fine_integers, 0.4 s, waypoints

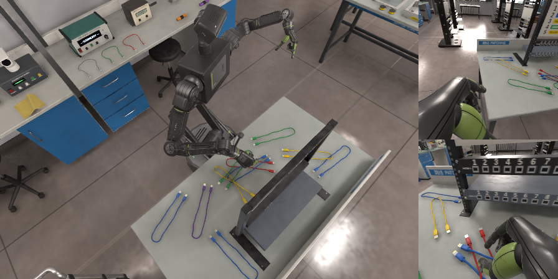R 464 -237 102, 21 59 -78, 94 -35 -1, 9, tips 15 30 123, 16 63 124, 6 44 73, -10 40 66, -21 39 59. L 332 422 287, -11 -63 -77, -99 17 1, 72, tips 15 12 123, 16 -105 124, 6 -44 75, -10 -40 67, -21 -39 60. Base. Camera 604 -819 1322, -30 40 -87, 85 52 -6
46416,-23731,10203,-21751,-15005,-7593,865,1541,2986,12336,1581,6350,12434,620,4352,7341,-984,4007,6599,-2146,3906,5931,33185,42155,28749,16433,-19421,5852,7183,1510,1229,12299,1560,-10547,12382,601,-4361,7462,-1023,-3961,6670,-2144,-3883,5988,0,0,0

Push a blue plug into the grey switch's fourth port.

49542,-19306,5647,-22720,-14000,-8012,1375,1496,2679,12418,1537,6677,12509,609,4368,7345,-995,4053,6609,-2142,3912,6004,33184,42175,28742,16428,-19414,5854,7200,1503,1196,12309,1552,-10559,12399,586,-4368,7490,-1026,-3963,6687,-2069,-3820,6059,2,-1,1
